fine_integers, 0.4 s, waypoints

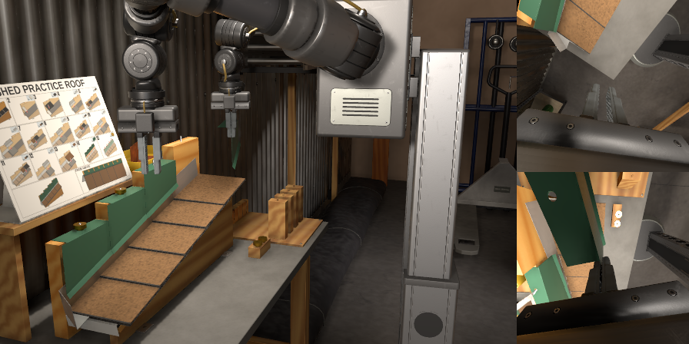R 446 -251 393, 0 -1 -100, -98 -18 1, 1. L 441 299 415, 0 0 -100, -96 -26 0, 14. Base. Camera -23 1237 652, 24 -94 -24, -97 -25 -1
44556,-25074,39350,24056,-20097,-4,106,44057,29920,41451,-24943,19062,39,1371,0,0,0

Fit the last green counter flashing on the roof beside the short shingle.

53135,-18811,38705,21187,-23170,-15,7,44062,29957,41432,-24952,19068,36,1371,3,0,2
